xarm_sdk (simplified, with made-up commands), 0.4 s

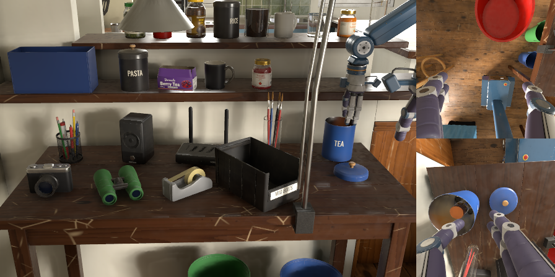R 519 -472 180, 1 0 -100, 0 100 0, 42, tips 0 -47 147, 12 15 156, -12 9 155. L 661 225 360, 0 0 -100, 0 -100 0, 126, tips 0 75 145, 12 -74 147, -12 -74 147. Camera 1039 875 642, -3 -93 -37, -100 3 0
right.set_servo_cartesian([518.9, -472.2, 179.6, 179.8, 0.4, -179.9])
right.set_gripper_position(285)
right.move_thumb(0.0, -47.0, 146.9)
right.move_index(11.5, 15.3, 156.4)
right.move_middle(-11.5, 9.5, 155.3)
left.set_servo_cartesian([661.1, 224.8, 359.7, 179.9, 0.2, 0.0])
left.set_gripper_position(850)
left.move_thumb(0.0, 75.1, 145.4)
left.move_index(11.5, -74.1, 146.5)
left.move_middle(-11.5, -74.1, 146.5)

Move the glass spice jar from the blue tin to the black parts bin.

right.set_servo_cartesian([519.7, -521.8, 176.8, 178.7, 5.2, -180.1])
right.set_gripper_position(261)
right.move_thumb(0.0, -43.8, 145.3)
right.move_index(11.5, 15.7, 157.0)
right.move_middle(-11.5, 9.1, 155.2)
left.set_servo_cartesian([661.4, 225.1, 359.6, 179.9, 0.2, 0.0])
